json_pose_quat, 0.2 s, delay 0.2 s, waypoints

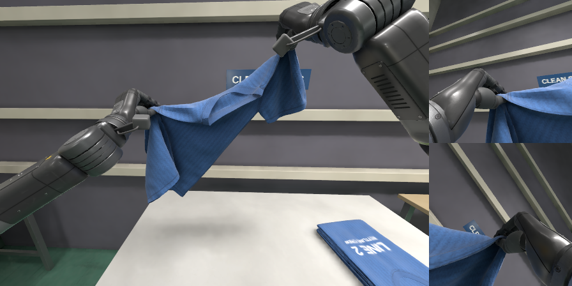R 577 -153 839, 93 -8 -36, 37 35 86, 0, tips 13 44 123, 22 50 126, 2 51 127, -12 47 122, -28 49 109. L 554 207 681, 94 -28 -20, -30 -34 -89, 0, tips 17 -40 126, 22 -54 127, 3 -49 126, -12 -47 122, -27 -48 109. Base. Head 3 17. Camera 86 5 721, 95 5 -30, 5 -100 0
{"right": {"position": [0.577, -0.153, 0.839], "rotation": [0.481, 0.489, 0.665, 0.295], "gripper": 0.000, "thumb": [0.013, 0.044, 0.123], "index": [0.022, 0.050, 0.126], "middle": [0.002, 0.051, 0.127], "ring": [-0.012, 0.047, 0.122], "little": [-0.028, 0.049, 0.109]}, "left": {"position": [0.554, 0.207, 0.681], "rotation": [0.262, -0.585, 0.510, -0.574], "gripper": 0.000, "thumb": [0.017, -0.040, 0.126], "index": [0.022, -0.054, 0.127], "middle": [0.003, -0.049, 0.126], "ring": [-0.012, -0.047, 0.122], "little": [-0.027, -0.048, 0.109]}, "base": [0.000, 0.000, 0.000], "head": [0.052, 0.298]}

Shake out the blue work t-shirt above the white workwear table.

{"right": {"position": [0.585, -0.117, 0.844], "rotation": [0.542, 0.456, 0.676, 0.202], "thumb": [0.021, 0.082, 0.099], "index": [0.018, 0.025, 0.112], "middle": [0.005, 0.035, 0.118]}, "left": {"position": [0.555, 0.177, 0.601], "rotation": [0.189, -0.608, 0.429, -0.641], "thumb": [0.022, -0.085, 0.099], "index": [0.018, -0.024, 0.112], "middle": [0.005, -0.037, 0.119], "little": [-0.027, -0.049, 0.109]}, "head": [0.052, 0.290]}
